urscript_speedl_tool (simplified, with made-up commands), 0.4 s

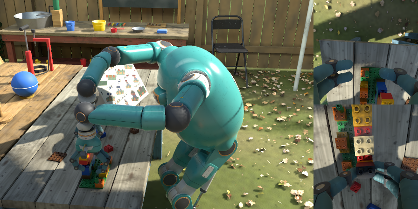R -277 753 1235, -3 100 0, -100 -3 8, 25, tips 0 -22 144, 12 21 146, -12 21 146. L -232 747 1013, 1 100 0, -100 1 9, 42, tips 0 31 129, 12 -29 131, -12 -29 131. Base. Camera 887, 0 43 90, 100 0 0

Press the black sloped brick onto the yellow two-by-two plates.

right: speedl(in_tool([-0.001, -0.002, -0.014, 0.00, 0.00, 0.02]), a=5)
right: rq_move(233)
right: set_thumb([0.000, 0.000, 0.000])
right: set_index([0.000, 0.000, 0.000])
right: set_middle([0.000, 0.000, 0.000])
left: speedl(in_tool([0.000, 0.000, 0.000, 0.00, 0.00, 0.00]), a=5)
left: rq_move(169)
left: set_thumb([0.000, 0.000, 0.000])
left: set_index([0.000, 0.000, 0.000])
left: set_middle([0.000, 0.000, 0.000])
set_base([0.000, 0.000, 0.000])
